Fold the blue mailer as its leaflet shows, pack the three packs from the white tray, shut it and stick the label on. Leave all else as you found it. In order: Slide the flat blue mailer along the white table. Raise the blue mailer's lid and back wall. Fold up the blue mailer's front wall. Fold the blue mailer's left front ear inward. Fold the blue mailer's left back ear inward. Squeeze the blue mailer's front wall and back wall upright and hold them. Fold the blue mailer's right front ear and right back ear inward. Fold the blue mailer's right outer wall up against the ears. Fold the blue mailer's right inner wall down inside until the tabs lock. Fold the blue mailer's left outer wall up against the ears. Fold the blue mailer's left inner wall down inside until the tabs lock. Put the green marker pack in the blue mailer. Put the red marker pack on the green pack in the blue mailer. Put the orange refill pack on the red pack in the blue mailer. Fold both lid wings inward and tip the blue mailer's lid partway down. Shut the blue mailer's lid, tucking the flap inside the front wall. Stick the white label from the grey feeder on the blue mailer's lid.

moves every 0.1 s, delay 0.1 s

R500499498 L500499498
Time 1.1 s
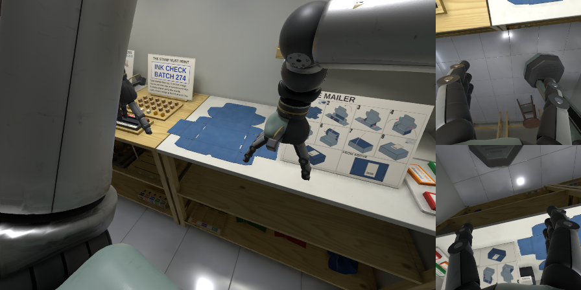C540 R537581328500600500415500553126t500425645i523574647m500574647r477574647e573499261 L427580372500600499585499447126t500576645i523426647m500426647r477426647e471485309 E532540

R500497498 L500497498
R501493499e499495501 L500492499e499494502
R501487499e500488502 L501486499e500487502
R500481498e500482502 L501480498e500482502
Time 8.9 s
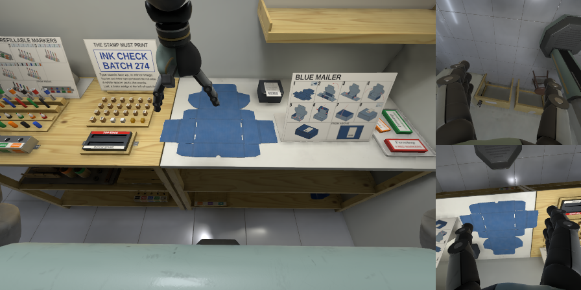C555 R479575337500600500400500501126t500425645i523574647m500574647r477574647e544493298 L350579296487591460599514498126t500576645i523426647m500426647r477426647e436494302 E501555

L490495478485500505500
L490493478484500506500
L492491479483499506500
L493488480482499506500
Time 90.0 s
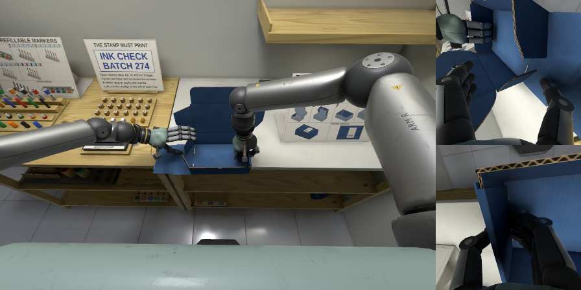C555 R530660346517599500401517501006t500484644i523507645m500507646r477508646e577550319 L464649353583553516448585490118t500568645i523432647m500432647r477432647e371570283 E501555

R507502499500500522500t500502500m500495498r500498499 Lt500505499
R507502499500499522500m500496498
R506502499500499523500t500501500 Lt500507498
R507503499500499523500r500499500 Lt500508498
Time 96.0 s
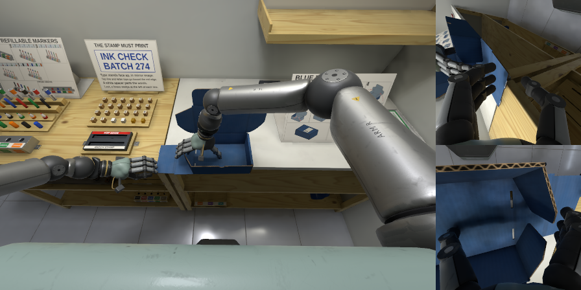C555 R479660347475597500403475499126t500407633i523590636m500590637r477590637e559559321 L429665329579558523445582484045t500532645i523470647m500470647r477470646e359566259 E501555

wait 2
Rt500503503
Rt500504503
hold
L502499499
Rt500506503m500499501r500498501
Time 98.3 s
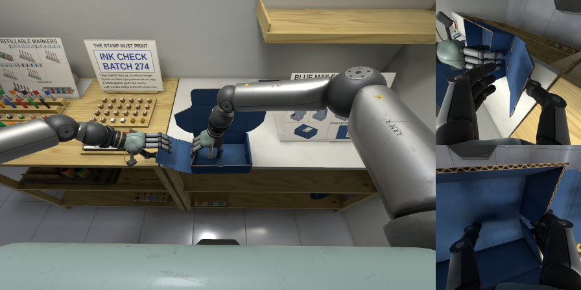C555 R486657348472596500404472499089t500441650i523548650m500547650r477548650e568557321 L446642342575565514436576488046t500533645i523470647m500470647r477470646e360561269 E501555

Rt500508498i500501498 L515482522499506500500e514494529
Rt500505497m500501498r500500498 L517483522500506499500
Ri500498498m500499498r500498498 L513488515500504499500t500498500
Rt500505498i500496499m500497499r500497499 L507494506500502500500
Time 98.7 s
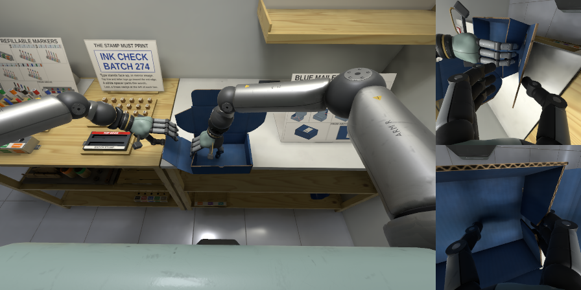C555 R486658348471596500404471499088t500442647i523549648m500548648r477549648e568558320 L452635350576565508436576493046t500533645i523470647m500470647r477470646e366560280 E501555

Rm500496499r500496499 Lt500498500
Ri500496500m500496500r500496500 Lt500498500
R499505497t500506500i500496500r500496500
Lt500498500
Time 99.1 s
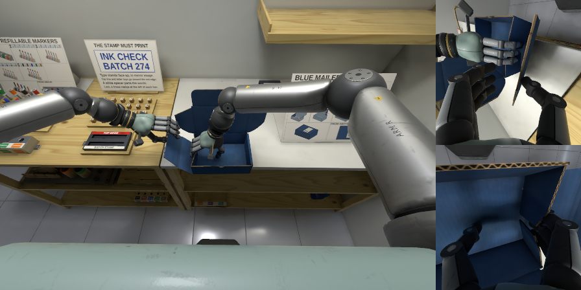C555 R486658348470595500405470499085t500442645i523546647m500544647r477546647e569558320 L454634352576565506436576494045t500532645i523470647m500470647r477470646e367559282 E501555

Rr500497500
L500500499
Rt500505501r500498500
hold
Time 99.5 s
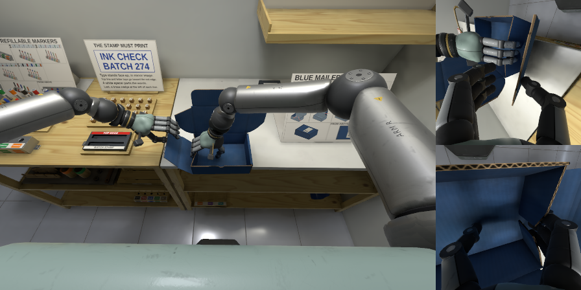C555 R486658348469595500405469499083t500442644i523544647m500543647r477544647e569559320 L453634352576565507436576494044t500532645i523470647m500470647r477470646e367560282 E501555

hold
R505504497499500510500t500504501i500499500m500501500r500501500 L503498509500501500500
R511502496499501517500t500490500i500516500m500517500r500516500 L505496518501502500500
R511500497499501520500t500469491i500541493m500540493r500541493 L508495520501503500500
R508498496499500521500t500456482i500548486m500553483r500547487 L509494516t500499500
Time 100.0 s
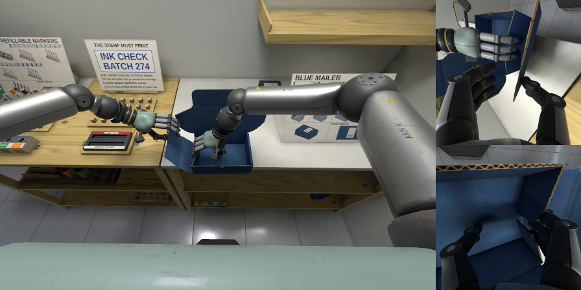C555 R487658348463593500407463499083t500443644i523545647m500544647r477545647e579561319 L454634355576564506436577494044t500532645i523470647m500470647r477470646e370560285 E501555

R508498496499500522500t500454478i500543481r500542482 L512491509500502500500
R510499497498501521500t500456473i500524486m500523487 L517489503500502499500
R513500497498501521500t500462471m500510493e533521480 L520489499500502498500t500499500
R514501497499500521500t500468473 L521492496500502497500
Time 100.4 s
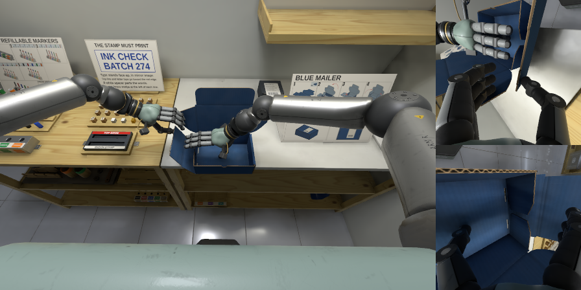C555 R488651348436577500423436499126t500420639i523599631m500597632r477598632e594567312 L459630360577564503436577497044t500532645i523470647m500470647r477469647e374559291 E501555

R514501497499500521500t500472475 L518496491500502496500t500500501
R514501497498500521500t500474478r500501499 L514502485500501496500
R513502497498500521500 L512504483500501496500
R512502497499501521500t500476479 L512505482500501496500t500499500
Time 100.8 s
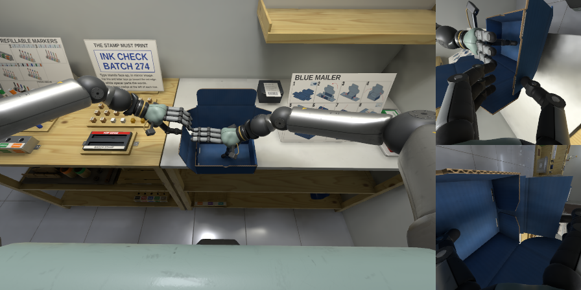C555 R491647348417556499444417499126t500408629i523602629m500601629r477601630e604573304 L466628357580560501440580499045t500532645i523469647m500470647r477469647e373561290 E501555

R512504497499501521500t500477479 L513504482e496502494
R511504497499500521500t500477479 L512505482500500498500t500499499
R507504497499500518500 L513504485
R503506497499500515500t500477478 L515504487
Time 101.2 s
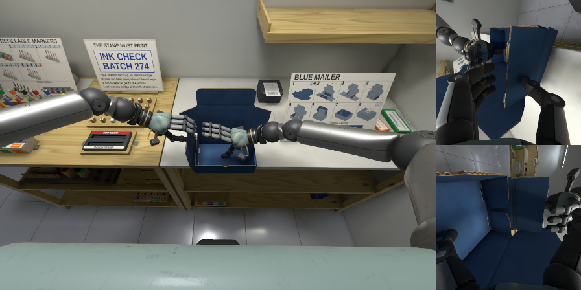C555 R494643348407536500464407499126t500405628i523602629m500601629r477602629e610580298 L471630350582557501443582500045t500532646i523469647m500470647r477469647e371562288 E501555

R498507497 L518504493500500502500
R496508497t500481479 L518505497500500503500
R496510497 L512503499
Lt500501500
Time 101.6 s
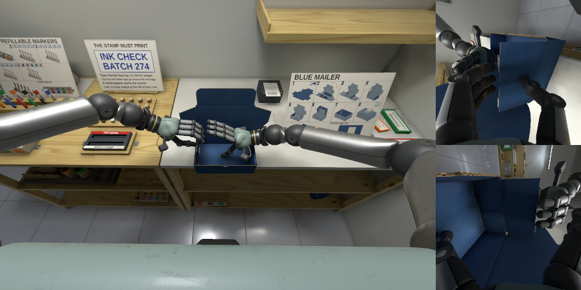C555 R496640349403525500475403499126t500398625i523602629m500601629r477602629e610583296 L478632346581558501442581500044t500531645i523469647m500470647r477469647e373564290 E501555

hold
R496510497499499506500t500482480 L500501500500500500500t500501500
hold
hold
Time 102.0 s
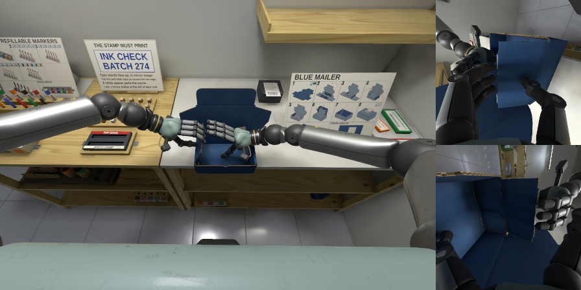C555 R496640349403525500475403499126t500399625i523602629m500601629r477602629e610583296 L479632346581559501441581500044t500531644i523469647m500470647r477469647e373564290 E501555

L510503501499501505500t500500501i500502500m500502500r500502500
Rt500484481 L519506501499501511500t500496501i500506500m500505500r500505500
R498511497 L517507501500500515500t500492501i500509500m500508500r500508500
R498511497499500506500 L510507501500500515500t500488500i500511500m500511500r500511500
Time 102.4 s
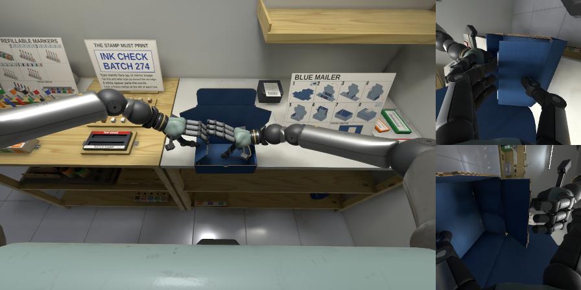C555 R496640349403525500475403499126t500398625i523602629m500601629r477602629e610583296 L483633346576565500435576500043t500532645i523471647m500471647r477471647e377563295 E501555

L505506500500500515500t500487500i500512500m500512500r500512500
R498507497t500483481 L502506500500500514500t500488500i500506500m500510500r500510500
R505489497 L502506500500500515500t500495500i500506500m500505500r500505500
R515469497e517488490 L502505500500500517500t500495500i500504500m500504500r500504500
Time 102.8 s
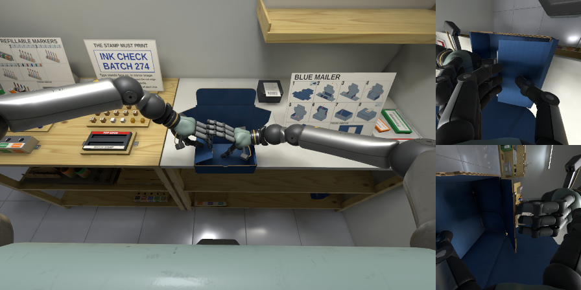C555 R495640349403525500475403500126t500399625i523602629m500601629r477602629e610583296 L485636346561579500421561500022t500521645i523482647m500482647r477482647e384559302 E501555

R528456499t500491490e524479487 L503502499500500523500t500494498i500506499m500504499r500504499
R536457498t500499499e526476483 L503499498501500527500t500487494i500509496m500508497r500508497
R540461498500500501500t500502501 L503499499501500519500t500501501i500501500m500501500r500501500
R541468498500500499500t500503502 Li500498501m500498501r500498501
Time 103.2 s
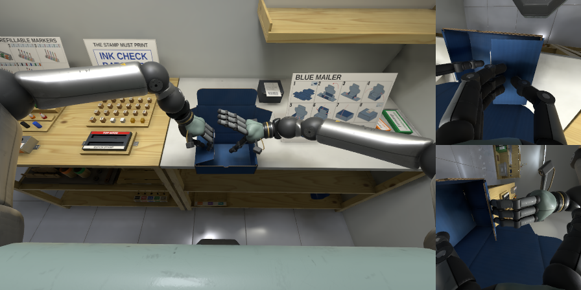C555 R504627347402521500479402500126t500395623i523602629m500601629r477602629e621575288 L486638345536593499407536500008t500513644i523487647m500488646r477487646e401550312 E501555

R544482498500500496500 L497500499500500502500i500495502
R548495498500499493500 Lm500496501r500496501
R551502497500499492500 Li500497501m500497501r500497501
R549503497500500493500 Lr500499501
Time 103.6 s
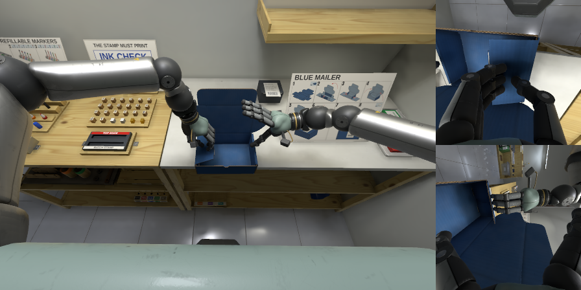C555 R524617347403525501475403500126t500397625i523602629m500601629r477602629e630566279 L485638345524597500403524500008t500514645i523488646m500488646r477488646e404549314 E501555

R531502497500500495500
hold
R499499500
Li500499500m500500501
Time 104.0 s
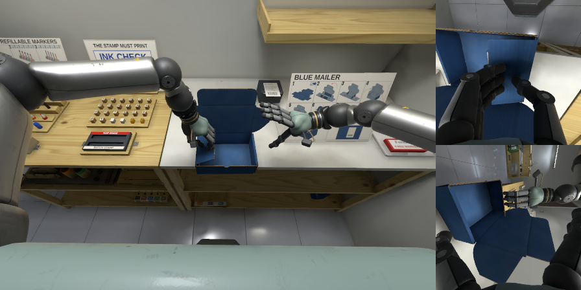C555 R540618346406533500467406500126t500397625i523602629m500601629r477602629e633562275 L485638345524597500403524500011t500515645i523486647m500486647r477487647e403549314 E501555

Li500501500m500501500
hold
R498500499 Lr500500499
R497500499
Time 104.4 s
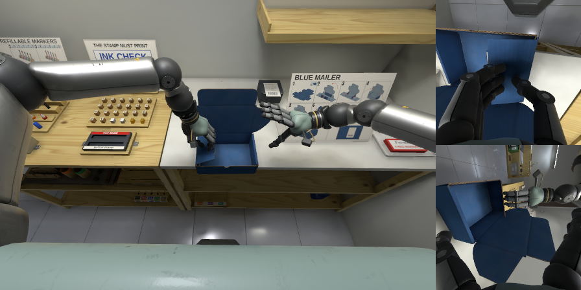C555 R540618346406534500466406500126t500397625i523602629m500601629r477602629e633562275 L485638345524597500403524500011t500515645i523486647m500486647r477487647e404549314 E501555

hold
hold
hold
R499509498 L497501499t500503500i500497500m500497500r500497501
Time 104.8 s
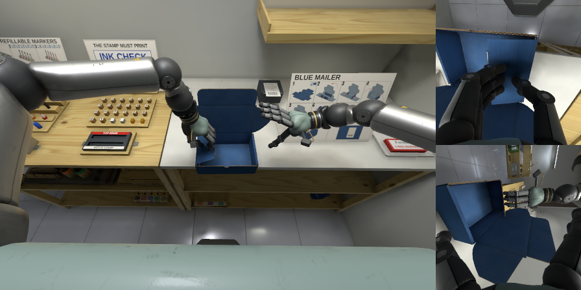C555 R540618346406534500466406500126t500397625i523602629m500601629r477602629e633562275 L485638345524597500403524500010t500515645i523487647m500487647r477487646e404549314 E501555

R498519498 L494502499500499500500t500507499i500492499m500493499r500494500
R495522499e494506509 L493502499500499499500t500510500i500487499m500488499r500491500
R491521499501499499500 L494502499500500498500t500512500i500484499m500486499r500487500e493500498
R485514499 L495501499500500498500t500512500i500482499m500488500r500484500
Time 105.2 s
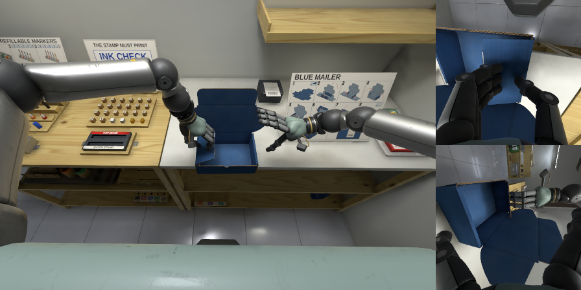C555 R539625346406533500467406500126t500397625i523602629m500601629r477602629e632563277 L483638345525597500403525500021t500520645i523481646m500481646r477482646e402549314 E501555

R480508499 L495501499501500498500t500512500i500481499m500489501r500481500
R478505499500501500500 L495502499t500513500i500482499m500490501r500480499
R478502498 L496501499500500499500t500513500i500491501m500489501r500480499
R486500498 L496501499t500511500m500490500r500481498
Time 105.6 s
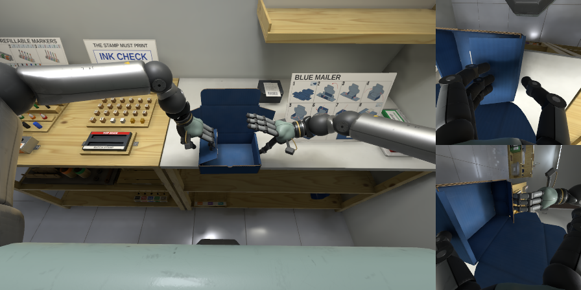C555 R531630346406534500466406500126t500397625i523602629m500601629r477602629e629566281 L482639345527596501404527500048t500533645i523460645m500467647r477464646e399549312 E501555

L495502499500500497500m500492500
L495503499500500493500i500501501m500493500r500500501
L495505499500500490500m500495500r500508502
Rt500501501 L496508499500500488500m500496500r500510502
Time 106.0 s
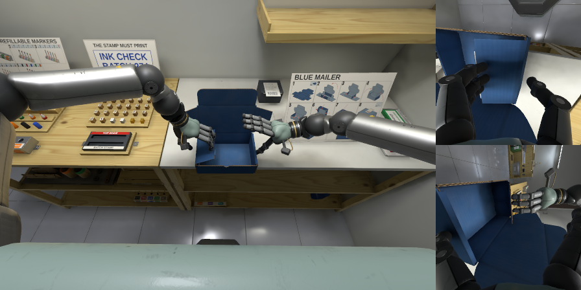C555 R528630346406535500465406500126t500397624i523602629m500601629r477602629e628567282 L480640345535594500406535500067t500543645i523456646m500458647r477448645e395551309 E501555

L497509499500500488500r500507501
L499510499500500489500i500502500m500499500
L501510499500500492500m500501500r500502500
L501507499m500502500
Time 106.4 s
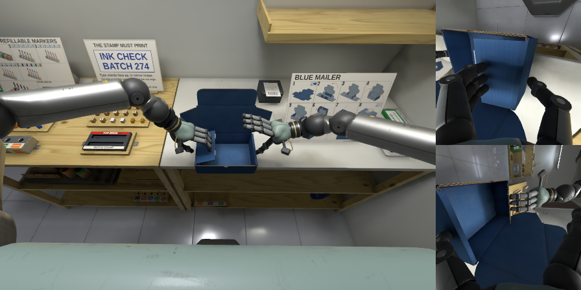C555 R528630346406535500465406500126t500397624i523602629m500601629r477602629e628567282 L480644345550587500413550499071t500544645i523456647m500455647r477456647e387558304 E501555

L500502499501500499500
Rt500502501 Li500502500r500502500
Li500503500m500501500r500501500
L500500499500500501500t500499500m500502500r500502500
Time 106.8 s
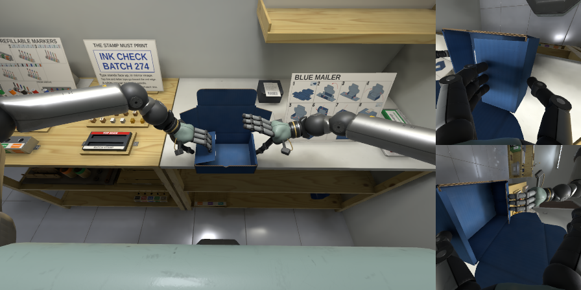C555 R528630346406534500466406500126t500398625i523602629m500601629r477602629e628567282 L480645345552586500414552500069t500544645i523457647m500457647r477457647e385560302 E501555

L501499499499500507500t500495500i500505500m500505500r500505500
L502499499499500513500i500505500
Rt500500501 L503500499500501516500i500505500m500505500r500505500
L502502499500500516500t500496500i500502500m500502500r500502500
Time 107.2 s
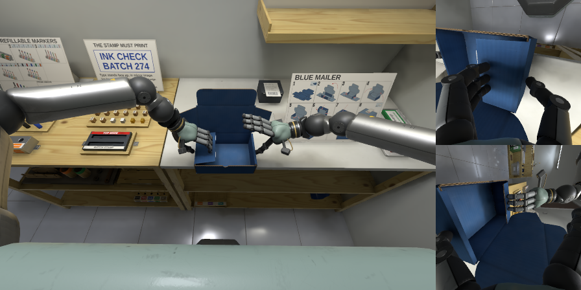C555 R528630346406534500466406500126t500398625i523602629m500601629r477602629e628567282 L480645345541591499409541500062t500540645i523461647m500460647r477460647e390558306 E501555

Rt500499500 L501504499500500517500t500486497i500507499m500507499r500508499
L501506499500500519500t500477494i500513498m500513498r500513498e544485522
L501507499500500521500t500502500i500501500m500502500r500502500e551487522
L502507499501500519500e550488518
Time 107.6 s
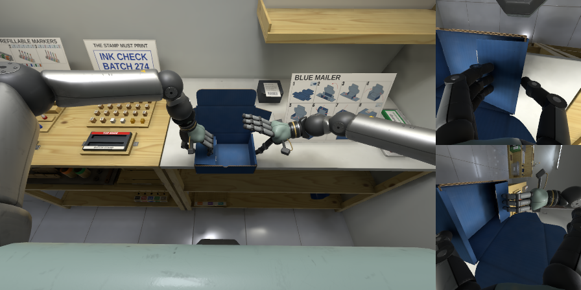C555 R528630346406534500466406500126t500397625i523602629m500601629r477602629e628567282 L480648345515599499401515500043t500528643i523469645m500468646r477468646e405552315 E501555

Re498501503 L501504499501500512500t500513502i500493501m500494501r500494501
Lt500507501i500497501m500495501
L497502498t500502500r500498500
L499500499500500500500
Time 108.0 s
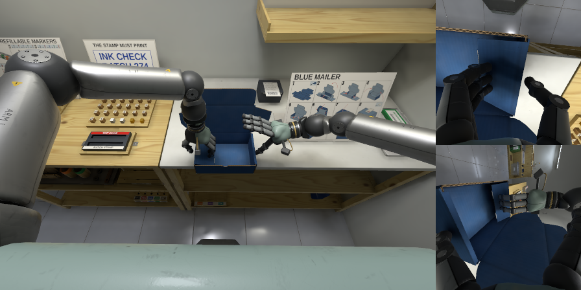C555 R528630346406534500466406500126t500397625i523602629m500601629r477602629e628567282 L480649345500600500400500500058t500539645i523463647m500463647r477463647e417549319 E501555

Li500501500m500501500r500501500
Lr500501500
Rt500503502i500498501m500498501r500498501 L500502498500500501500t500498500i500502500m500502500r500502500e505497502
R502495500t500507506i500494504m500494504r500494504 L501507499500501506500t500495500i500505500m500505500r500505500e523493505
